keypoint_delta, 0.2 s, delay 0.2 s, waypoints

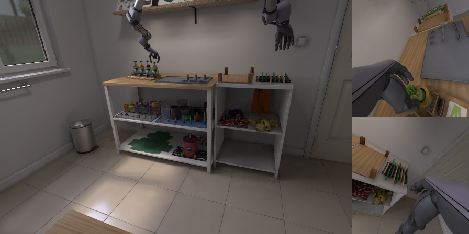R 621 75 1209, 0 100 0, 68 0 73, 96, tips 15 -12 123, 26 105 124, 5 106 125, -16 106 122, -40 102 103. L -224 177 1961, -5 100 -5, -96 -6 -29, 46, tips 15 -16 124, 23 -77 126, 5 -77 125, -11 -40 66, -27 -38 59. Base. Camera 1206, -2 37 93, 100 6 0

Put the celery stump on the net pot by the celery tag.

R500501501 L500454490512501489494500508t500499500i500500500m500500500r500500500l500500500 B500500500
